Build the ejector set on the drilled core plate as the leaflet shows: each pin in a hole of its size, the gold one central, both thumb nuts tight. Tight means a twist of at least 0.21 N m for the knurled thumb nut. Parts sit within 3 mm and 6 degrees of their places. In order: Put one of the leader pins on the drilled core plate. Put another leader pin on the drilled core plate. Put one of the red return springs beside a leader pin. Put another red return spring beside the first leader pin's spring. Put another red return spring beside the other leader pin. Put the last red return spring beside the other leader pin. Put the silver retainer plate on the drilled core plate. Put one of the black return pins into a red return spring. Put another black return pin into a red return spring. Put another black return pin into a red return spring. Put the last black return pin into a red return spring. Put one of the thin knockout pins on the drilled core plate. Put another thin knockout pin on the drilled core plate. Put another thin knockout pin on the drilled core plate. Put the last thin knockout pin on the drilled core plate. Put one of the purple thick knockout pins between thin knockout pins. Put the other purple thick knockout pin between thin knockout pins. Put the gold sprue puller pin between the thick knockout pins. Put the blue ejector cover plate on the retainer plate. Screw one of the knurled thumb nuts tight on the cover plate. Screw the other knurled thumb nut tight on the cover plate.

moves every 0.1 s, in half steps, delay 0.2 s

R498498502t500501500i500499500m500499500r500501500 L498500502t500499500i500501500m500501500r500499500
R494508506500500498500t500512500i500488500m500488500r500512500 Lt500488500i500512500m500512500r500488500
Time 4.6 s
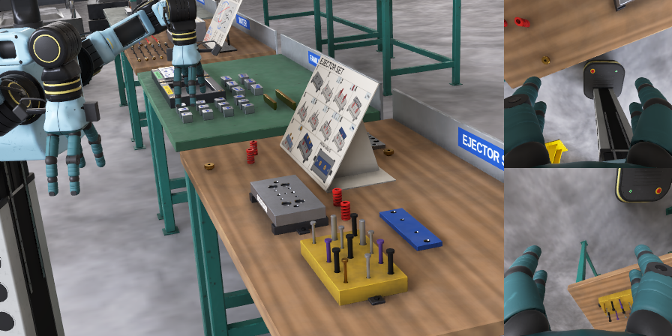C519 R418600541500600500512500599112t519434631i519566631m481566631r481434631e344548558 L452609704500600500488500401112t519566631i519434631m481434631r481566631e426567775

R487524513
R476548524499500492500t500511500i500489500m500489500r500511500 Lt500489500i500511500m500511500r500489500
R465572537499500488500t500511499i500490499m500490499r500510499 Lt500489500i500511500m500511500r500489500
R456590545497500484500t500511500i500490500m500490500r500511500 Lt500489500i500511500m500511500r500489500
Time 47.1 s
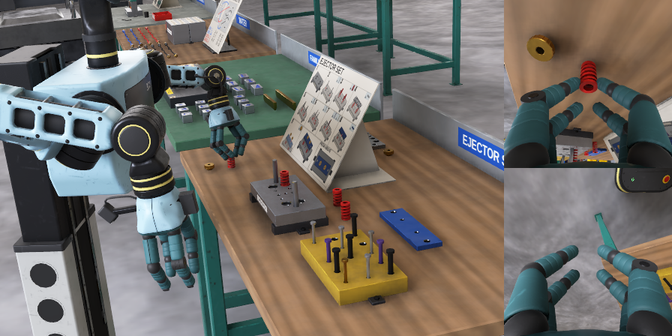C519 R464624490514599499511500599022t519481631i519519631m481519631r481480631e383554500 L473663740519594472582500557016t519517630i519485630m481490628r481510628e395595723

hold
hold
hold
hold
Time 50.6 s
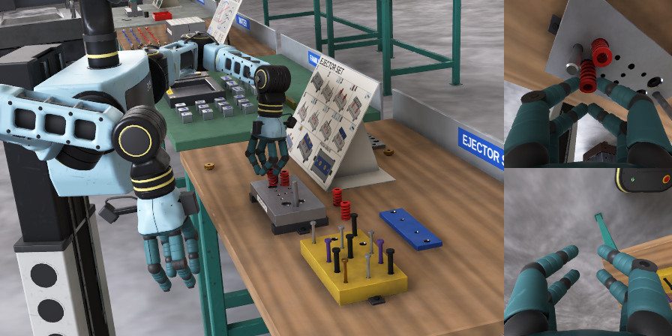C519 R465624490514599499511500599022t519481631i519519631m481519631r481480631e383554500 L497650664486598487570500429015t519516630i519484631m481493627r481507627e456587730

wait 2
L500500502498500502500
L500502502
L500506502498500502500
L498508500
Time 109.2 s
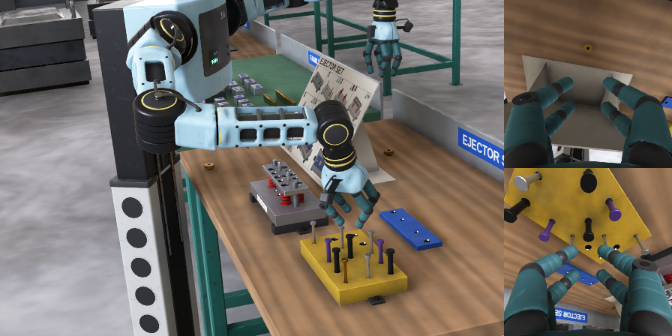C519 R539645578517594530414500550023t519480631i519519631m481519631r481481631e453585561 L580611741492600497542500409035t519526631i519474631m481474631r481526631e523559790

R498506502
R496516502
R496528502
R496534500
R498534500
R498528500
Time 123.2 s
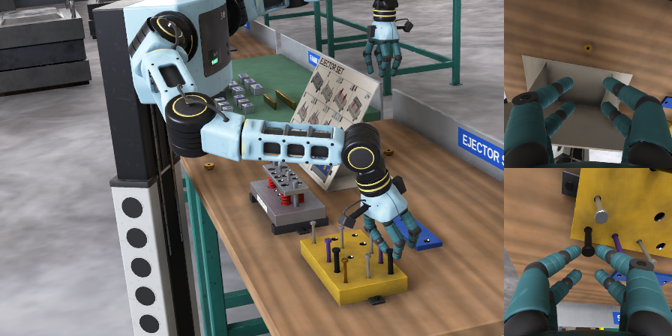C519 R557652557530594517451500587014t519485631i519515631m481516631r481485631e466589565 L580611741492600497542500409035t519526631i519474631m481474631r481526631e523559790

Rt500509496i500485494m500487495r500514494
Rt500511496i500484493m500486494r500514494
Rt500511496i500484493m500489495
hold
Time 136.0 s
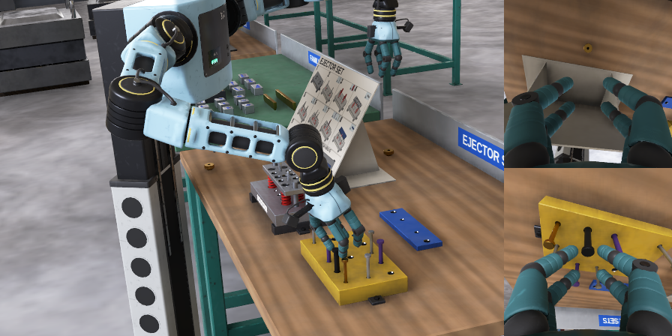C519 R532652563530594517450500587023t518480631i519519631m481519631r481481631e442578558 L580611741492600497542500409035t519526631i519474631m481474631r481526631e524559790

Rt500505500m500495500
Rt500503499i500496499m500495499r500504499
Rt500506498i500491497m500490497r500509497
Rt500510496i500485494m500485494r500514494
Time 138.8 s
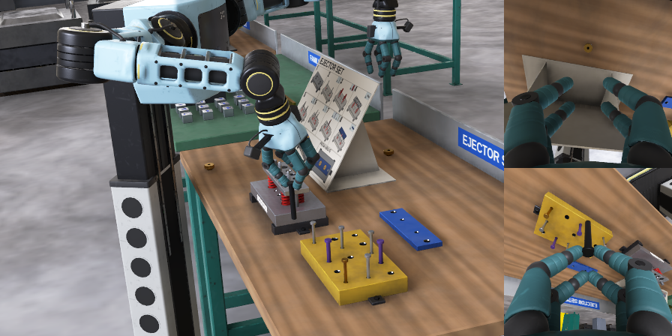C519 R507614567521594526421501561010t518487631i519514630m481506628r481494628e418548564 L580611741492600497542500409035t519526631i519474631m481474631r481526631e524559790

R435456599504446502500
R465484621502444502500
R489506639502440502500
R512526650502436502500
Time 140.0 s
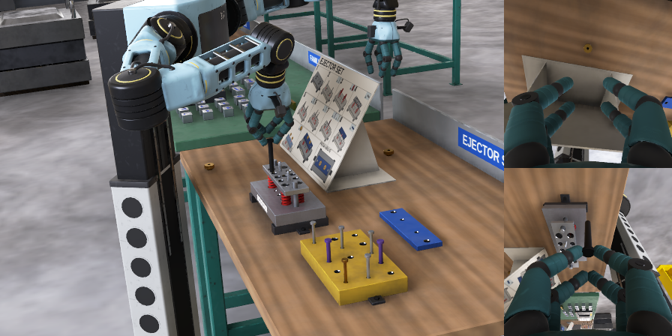C519 R503617630487594532407499464010t518487631i519514630m481506628r481494628e457582560 L580611741493600497542500409035t519526631i519474631m481474631r481526631e524559790

R510562557502480498500
R502542526
hold
R498508500
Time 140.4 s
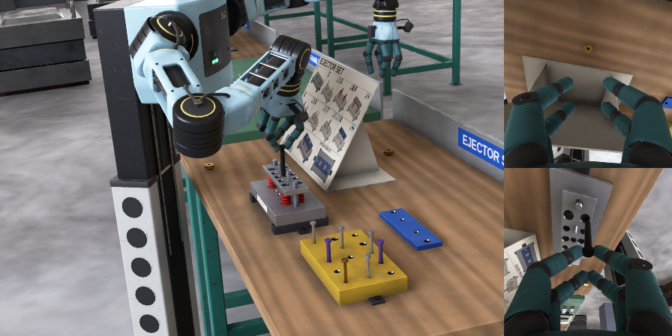C519 R506627643483594530413499452010t518487631i519514630m481506628r481494628e469592568 L580612742492600497542500409035t519526631i519474631m481474631r481526631e523559790

R498502498500500498500
hold
hold
R498500500
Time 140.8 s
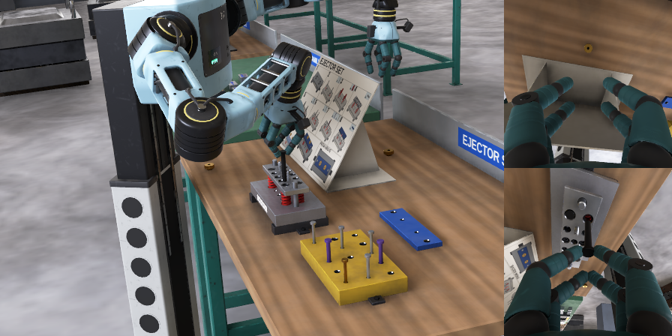C519 R506629643483594530413500451010t518487631i519514630m481506628r481494628e469593568 L580612741492600497542500409035t519526631i519474631m481474631r481526631e524559790

R498502500
R498506498498500498500
R496508498
R496510498
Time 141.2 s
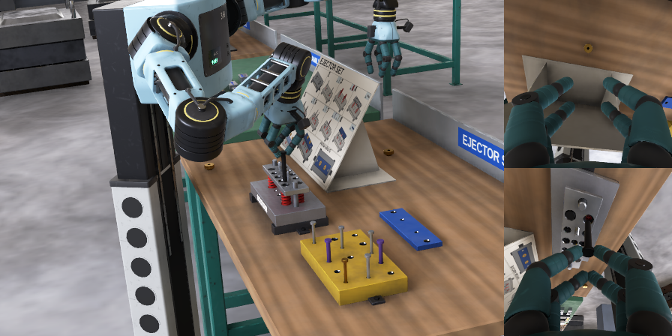C519 R506629643483594529413500451010t518487631i519514630m481506628r481494628e469593568 L580612741492600497542500409035t519526631i519474631m481474631r481526631e524559790

R498510500
R498510500
R498510500
hold
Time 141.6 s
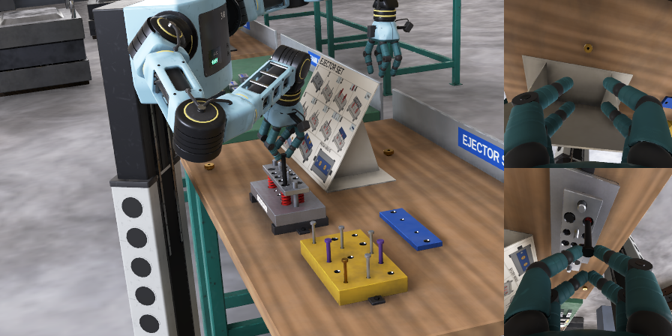C519 R506631643484594529413500451010t518487631i519514630m481506628r481494628e469593568 L580612741492600497542500409035t519526631i519474631m481474631r481526631e524559790

R498506498
R498506498
R498510498
R498512500
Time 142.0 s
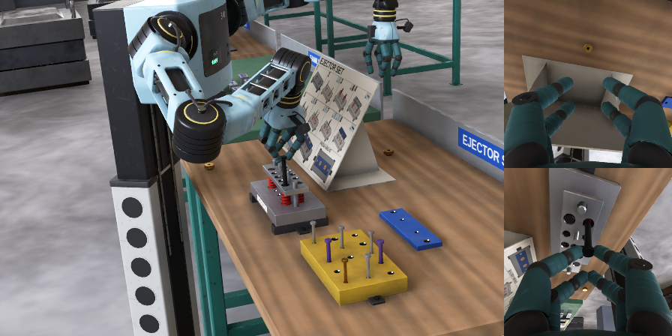C519 R506632643484594529413500451010t518487631i519514630m481506628r481494628e468593568 L580612741492600497542500409035t519526631i519474631m481474631r481526631e524559790

R498514500
R498514500
R498514500
R498514498
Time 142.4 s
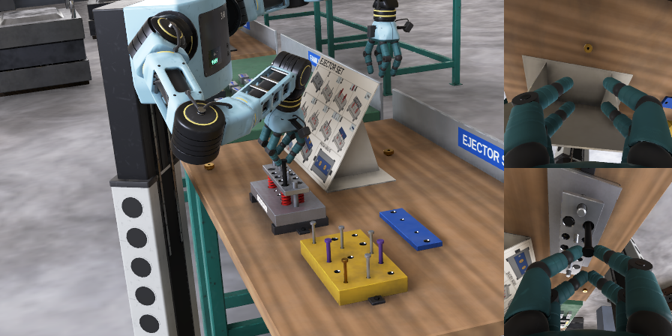C519 R506634643484594529413500451010t518487631i519514630m481506628r481494628e468594568 L580612741492600497542500409035t519526631i519474631m481474631r481526631e524559790

R498514498
R496514498
R496514500
R498514500
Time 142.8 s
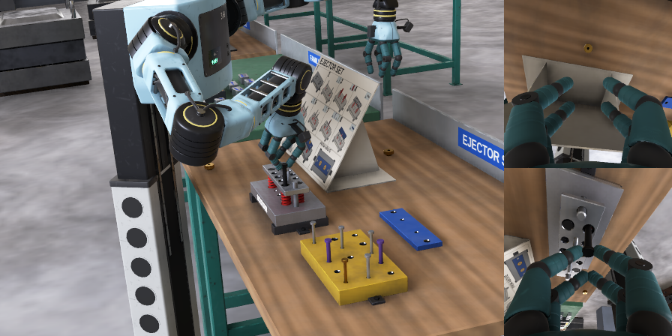C519 R506637643484594529413500451010t518487631i519514630m481506628r481494628e467595568 L580612741492600497542500409035t519526631i519474631m481474631r481526631e524559790

R498514500
R498512500
R498512500
R498512500
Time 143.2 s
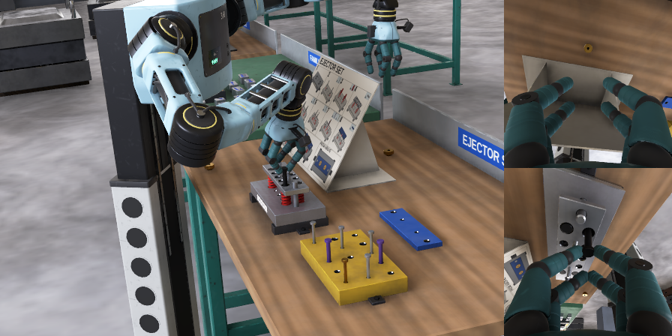C519 R506639643484594529413500451010t518487631i519514630m481506628r481494628e466595568 L580612741492600497542500409035t519526631i519474631m481474631r481526631e524559790

R498514498
R498514498
R498514498
R498512500
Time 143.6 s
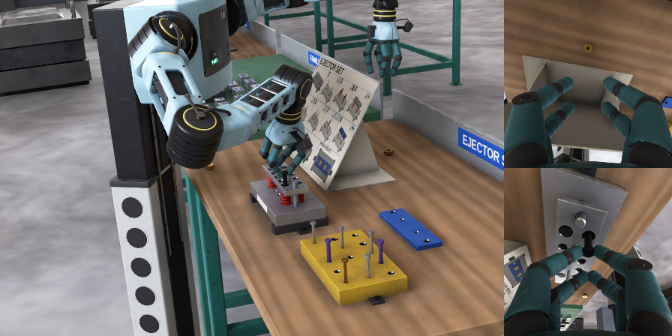C519 R506641643484594529413500451010t518487631i519514630m481506628r481494628e466596569 L580612741492600497542500409035t519526631i519474631m481474631r481526631e524559790

R498510500
R498508500
R498506500
R498506500
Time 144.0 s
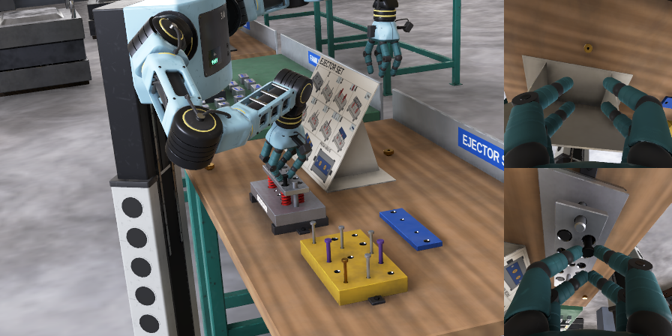C519 R506644643484594529413500451010t518487631i519514630m481506628r481494628e466597569 L580612741492600497542500409035t519526631i519474631m481474631r481526631e524559790

R498506500
R498506500
hold
hold
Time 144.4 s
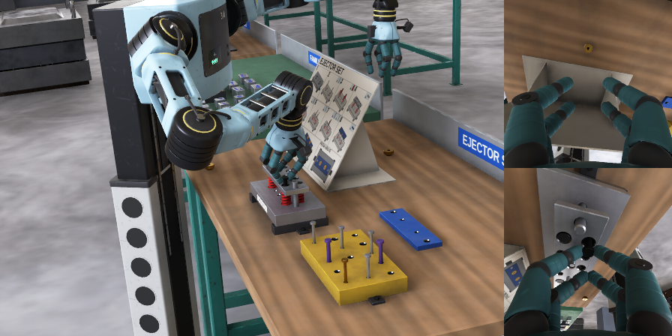C519 R506645643484594529413500451010t518487631i519514630m481506628r481494628e465597569 L580612741492600497542500409035t519526631i519474631m481474631r481526631e524559790

hold
R498500498t500507497i500487495m500494497r500506497
Rt500502499i500496498m500498499r500502499
Rt500499500i500501500m500501500r500499500
Rt500497500i500503500m500503500r500497500
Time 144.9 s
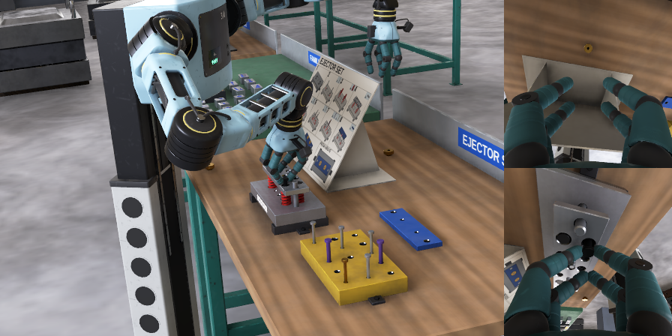C519 R506645643484594529413500451011t518487631i519514631m481506628r481494628e465597569 L580612741492600497542500409035t519526631i519474631m481474631r481526631e524559790

Rt500496500i500504500m500504500r500496500
hold
Ri500501500m500506501r500494501
Rm500506502r500494502
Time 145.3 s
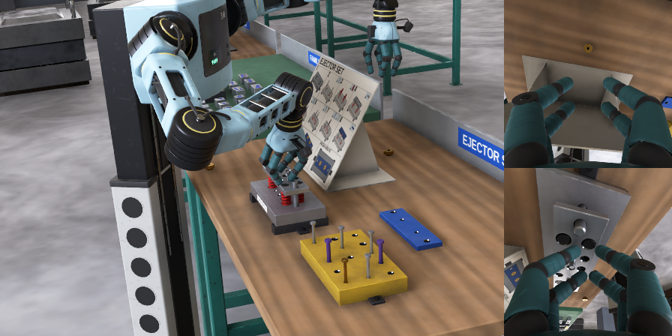C519 R506645643484594529413500451019t518483631i519518631m481510628r481490628e465597569 L580612741492600497542500409035t519526631i519474631m481474631r481526631e524559790

Rm500506502r500494502
hold
R498496500m500501501r500499501
R498482498500502500500m500502501r500498501
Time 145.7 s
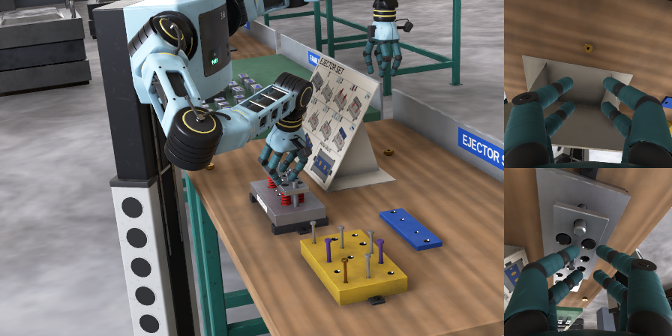C519 R506645643484594529413500451019t518482631i519518631m481516630r481484630e465597569 L580612741492600497542500409035t519526631i519474631m481474631r481526631e524559790

R503466492500506500500
R520456468500514500500
R540458441500524500500
R561468409500538500500
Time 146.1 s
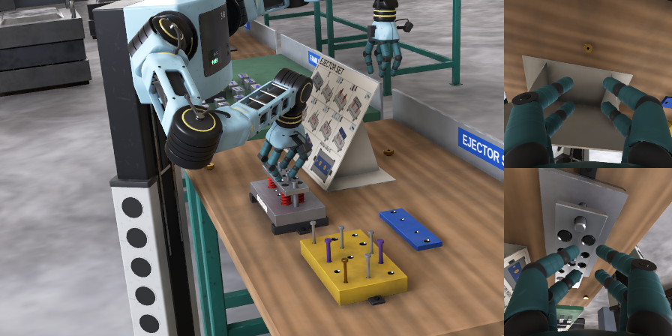C519 R508640641485594529411500455019t518482631i519518631m481517631r481483631e465595568 L580612742492600496542500409035t519526631i519474631m481474631r481526631e524559790

R575478386500550500500
R586488371500562500500
R590496367500568500500
R592500364500572500500
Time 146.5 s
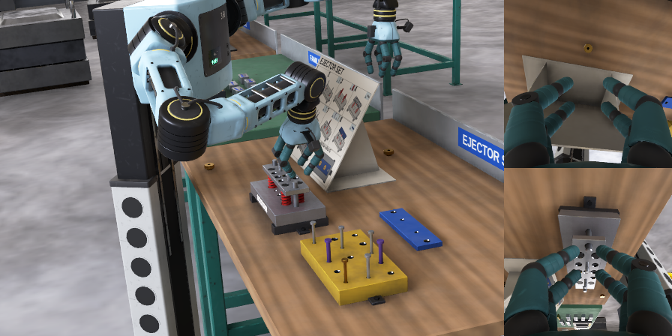C519 R518636626492594533403500477019t518482631i519518631m481517631r481482631e460589564 L580612741492600496542500409035t519526631i519474631m481474631r481526631e524559790

R592504364500572498500
R592506362500570498500
R590510365500568498500
R584518369498562498500
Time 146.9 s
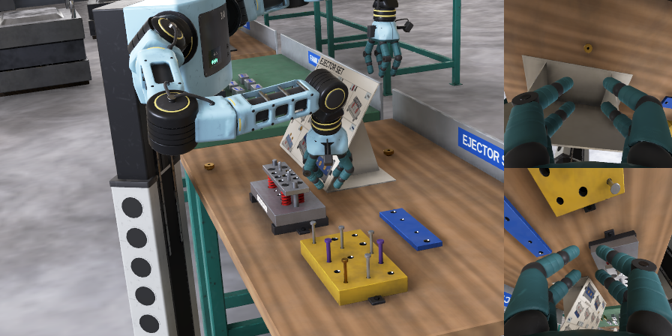C519 R534637604505594534401499516019t518482631i519518631m481518631r481482631e458586562 L580611741492600497542500409035t519526631i519474631m481474631r481526631e523559790

R577528382498554498500
R557536411498538498500
R536540443498526498500
R516532473
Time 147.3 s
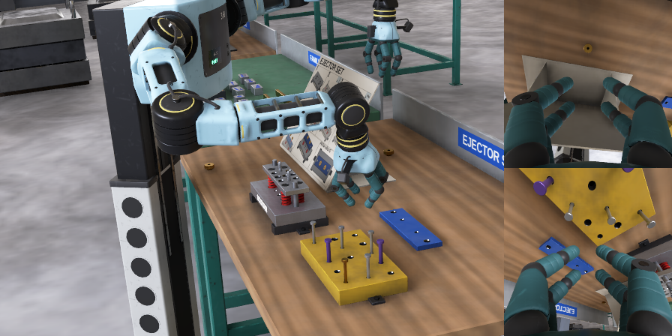C519 R547640584515594531411499546019t518482631i519518631m481518631r481482631e462587563 L580611741492600497542500409035t519526631i519474631m481474631r481526631e523559790

hold
hold
hold
hold
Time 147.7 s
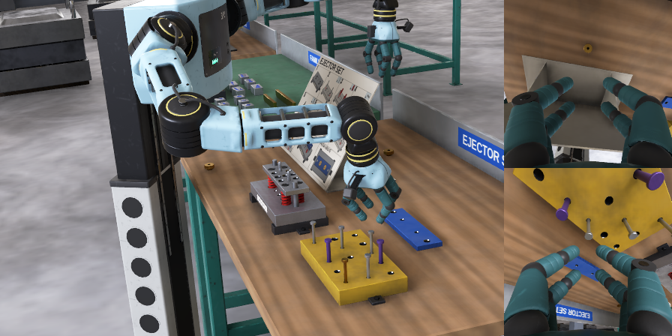C519 R550644580517594530414500551019t518482631i519518631m481518631r481482631e463589564 L580611741492600497542500409035t519526631i519474631m481474631r481526631e523559790

R498508502
R496516502
R496528502
R496534500
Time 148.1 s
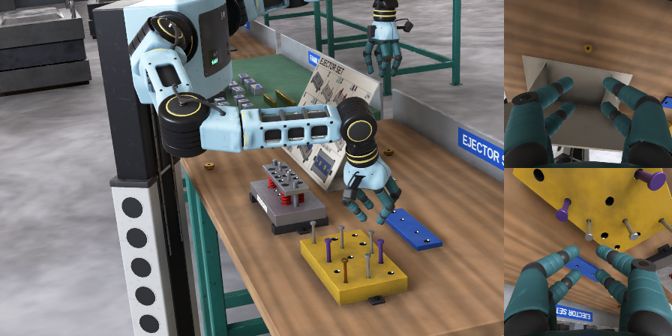C519 R550646581518594530414500551019t518482631i519518631m481518631r481482631e463589564 L580612741492600497542500409035t519526631i519474631m481474631r481526631e523559790

R498534500
R498528500
hold
hold
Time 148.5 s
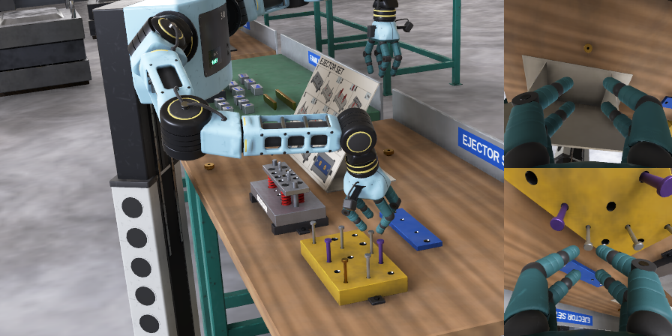C519 R549651580517594530414500551019t518482631i519518631m481518631r481482631e463591565 L580611741492600497542500409035t519526631i519474631m481474631r481526631e523559790

hold
R498500500t500504500i500496500m500495500r500505500
hold
Rt500504501m500495500r500505500
Rt501500500i500500501m500499499r500501499
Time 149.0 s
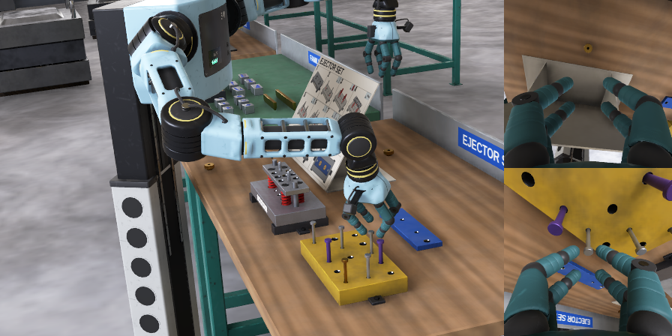C519 R549652580518594530414500551014t518485631i519515631m481515631r481485631e463591565 L580611741492600497542500409035t519526631i519474631m481474631r481526631e523559790

Rt500504499i500495499m500493498r500507498
Rt500502500i500497500m500499500r500501500
Rt500504499i500495498m500495498r500505498
Rt500507497i500490496m500491496r500509496
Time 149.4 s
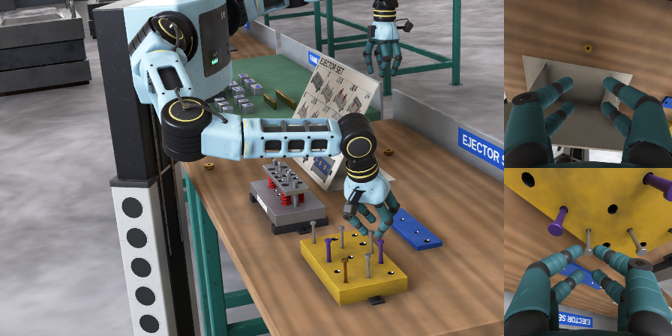C519 R550652580518594530414500551010t519487631i519513631m481511630r481489630e463591565 L580612741492600497542500409035t519526631i519474631m481474631r481526631e523559790

Rt500510496i500486494m500487494r500513494
Rt500509496i500486494
Rt500509496i500485493m500490495r500510495
hold
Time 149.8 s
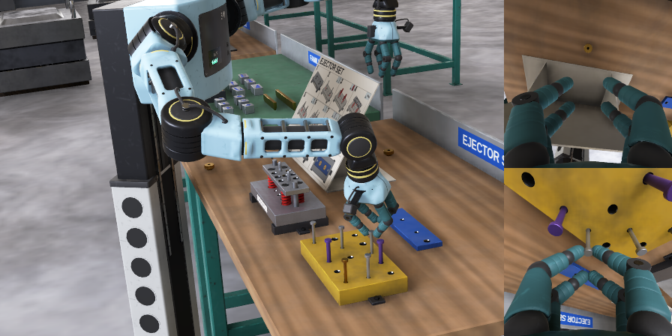C519 R550652580518594530414500551007t519489630i519512630m481506628r481494628e463591565 L580611741492600497542500409035t519526631i519474631m481474631r481526631e523559790

hold
R498480502
R498458502
R494440506500496500500
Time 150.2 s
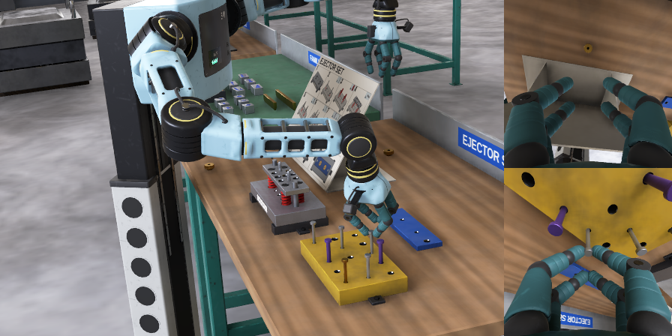C519 R549651581518594530414500551006t519489630i519512630m481506628r481494628e463591565 L580612741492600497542500409035t519526631i519474631m481474631r481526631e523559790

R489432519500490500500
R474432552500476500500
R457434590500462500500
R439444623500446502500
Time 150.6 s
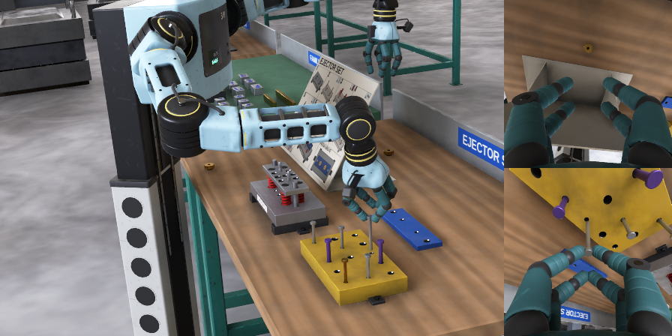C519 R548642583517594530412501547006t519489630i519512630m481506628r481494628e462588563 L580611741492600497542500409035t519526631i519474631m481474631r481526631e523559790

R429452642500434502500
R423460650502424502500
R424464654502418502500
R422466655502414502500
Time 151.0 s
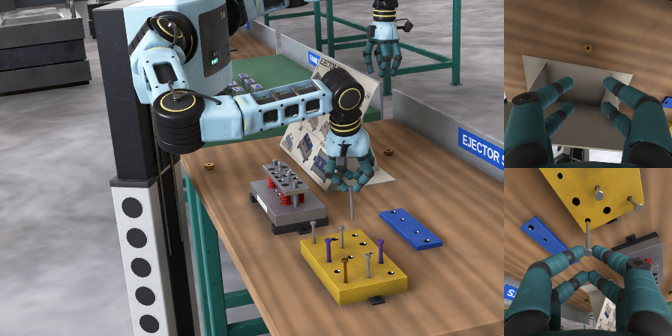C519 R538633604506594533401501516006t519489630i519512630m481506628r481494628e462587563 L580611741492600497542500409035t519526631i519474631m481474631r481526631e523559790

R422466653502412502500
R422466653502412502500
R421468651502412502500
R421470651502416502500
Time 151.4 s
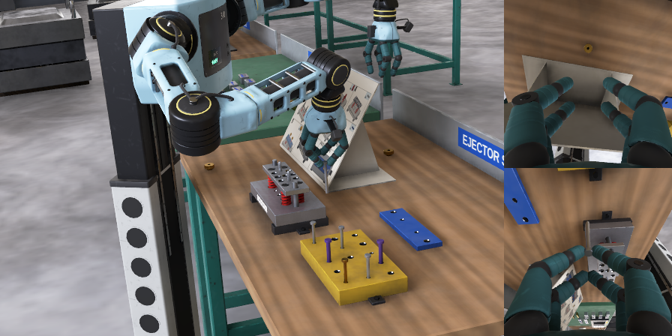C519 R526628629490594532405500468006t519489630i519512630m481506628r481494628e470590567 L580612741492600497542500409035t519526631i519474631m481474631r481526631e524559790

R423474648502422502500e600508572
R429486640502432500500e596498575
R436500625502444500500e584498576
R451518590502462500500
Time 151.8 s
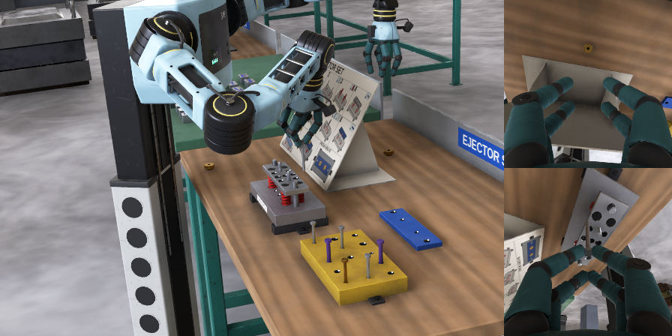C519 R514624653476594524428500431006t519489630i519512630m481506628r481494628e486592578 L580612742492600497542500409035t519526631i519474631m481474631r481526631e523559790

R468530555502476500500
R484528523
hold
hold
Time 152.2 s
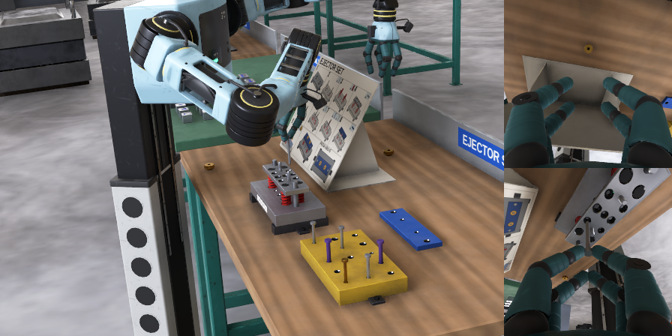C519 R508627665473594520441500419006t519489630i519512630m481506628r481494628e493594586 L580612742492600497542500409035t519526631i519474631m481474631r481526631e524559790

hold
hold
R498500500
R498502500500500502500
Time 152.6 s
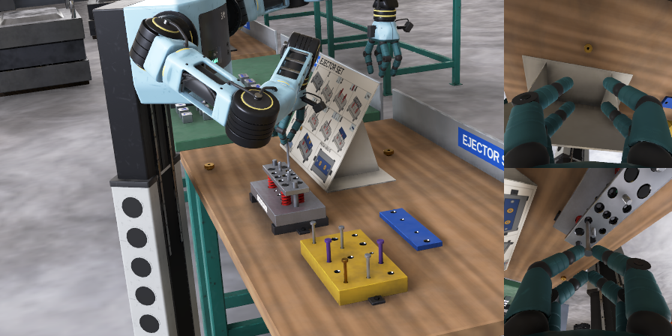C519 R508628665472594520442500419006t519489630i519512630m481506628r481494628e493594586 L580612742492600496542500409035t519526631i519474631m481474631r481526631e523559790

R498506498
R498506498498500502500
R498508498
R498510500
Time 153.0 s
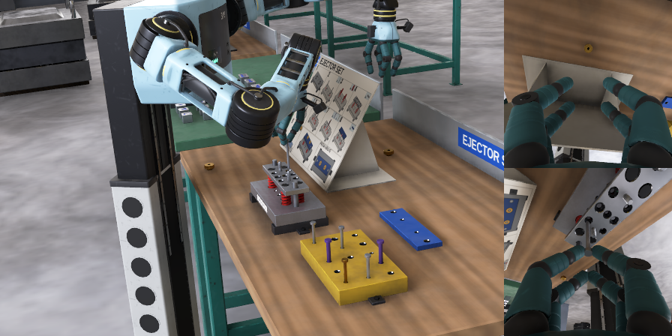C519 R508629665471594520442499419006t519489630i519512630m481506628r481494628e493594586 L580612742492600497542500409035t519526631i519474631m481474631r481526631e523559790

R498512500
R496510498
R496508498
R498506498
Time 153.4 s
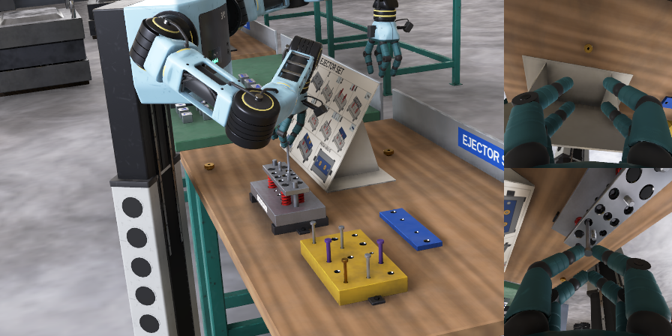C519 R508631665471594519442499419006t519489630i519512630m481506628r481494628e492595586 L580612742492600497542500409035t519526631i519474631m481474631r481526631e523559790

R498506498
R498508498
R498510498
R498512498
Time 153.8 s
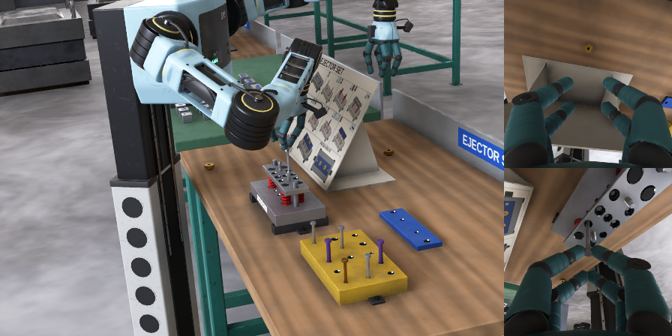C519 R508632665471594519442499419006t519489630i519512630m481506628r481494628e492595586 L580612742492600497542500409035t519526631i519474631m481474631r481526631e523559790

R496514500
R496514500
R498514498
R498514498
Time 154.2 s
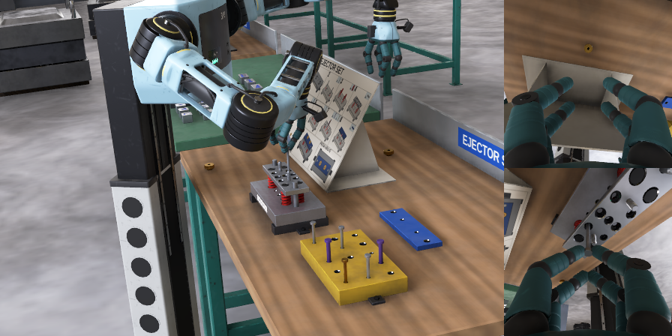C519 R507635665471594519442499419006t519489630i519512630m481506628r481494628e492596586 L580612742492600497542500409035t519526631i519474631m481474631r481526631e523559790

R498514498
R498514498
R498512498
R498512500
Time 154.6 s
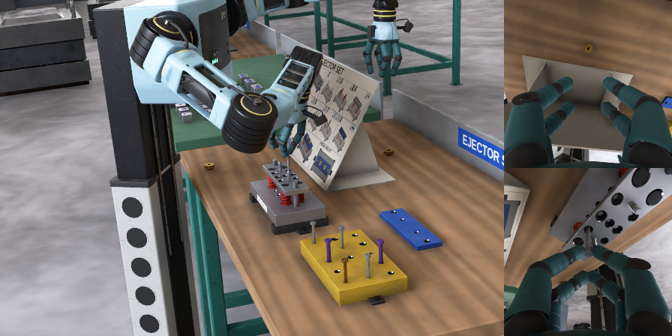C519 R508637665471594519442499419006t519489630i519512630m481506628r481494628e491597586 L580612742492600497542500409035t519526631i519474631m481474631r481526631e523559790

R498512500
R498514500
R496514498
R496514498
